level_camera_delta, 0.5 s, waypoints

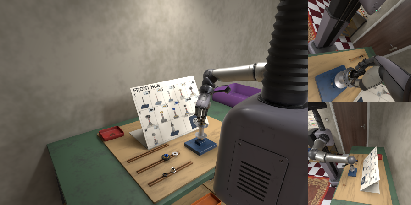R 217 394 782, 0 100 0, -54 0 -84, 26, tips 13 20 104, 20 59 106, 6 58 105, -9 34 55. Base. Camera 549, 0 37 93, 100 1 0

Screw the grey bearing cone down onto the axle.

R498500499499364501499t500500500i500500500m500500500r500500500 B500500500
